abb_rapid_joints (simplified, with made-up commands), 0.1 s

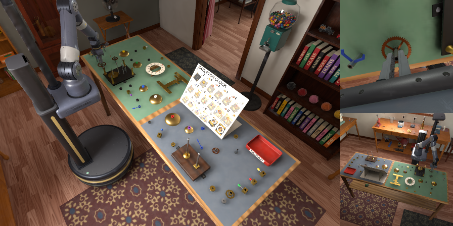R joints -46 43 99 1 37 43, 341 314 68, 0 0 -100, 5 -100 0, 11. Torso joints 577. Base. Camera -62 -1179 1099, 38 52 -77, 80 -60 -1
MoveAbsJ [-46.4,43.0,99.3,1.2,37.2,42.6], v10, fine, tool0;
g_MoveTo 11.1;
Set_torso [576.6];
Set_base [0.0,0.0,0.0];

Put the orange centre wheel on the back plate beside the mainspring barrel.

MoveAbsJ [-46.5,39.9,99.3,1.1,40.3,42.8], v150, fine, tool0;
g_MoveTo 6.2;
Set_base [0.1,0.0,0.0];
